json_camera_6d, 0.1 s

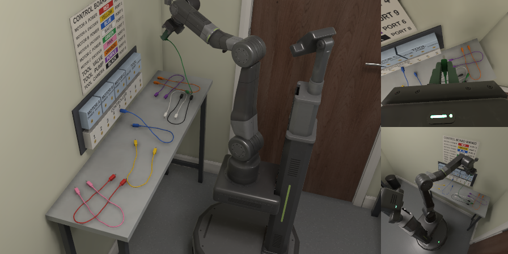R -118 -419 1873, -50 44 75, 56 -50 66, 13. Base. Camera 1177, 1 -80 -60
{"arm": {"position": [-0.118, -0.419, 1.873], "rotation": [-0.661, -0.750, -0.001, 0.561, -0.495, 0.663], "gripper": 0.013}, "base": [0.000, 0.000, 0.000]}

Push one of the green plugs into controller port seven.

{"arm": {"position": [-0.138, -0.358, 1.868], "rotation": [-0.723, -0.691, -0.018, 0.479, -0.519, 0.708], "gripper": 0.000}, "base": [0.000, 0.000, 0.000]}
